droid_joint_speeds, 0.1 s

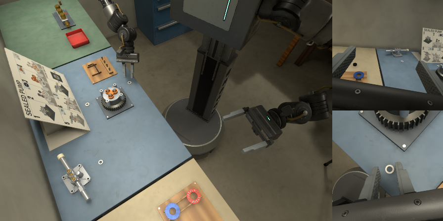R joints 49 69 -108 132 -2 -44 -111, 346 -283 54, 46 30 -84, 55 -83 0, 28. L joints -29 76 -7 133 18 -3 -127, 457 331 304, 84 -54 -7, -55 -84 -5, 110. Torso joints 869. Base. Camera 811 324 868, -43 -32 -84, -61 79 1

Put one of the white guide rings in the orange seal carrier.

[-0.07, -0.12, 0.01, -0.19, 0.08, 0.07, -0.04, 0.75, 0.03, -0.01, -0.01, 0.00, -0.02, -0.01, 0.00, 0.00, -0.001, 0.000, 0.000, 0.00]
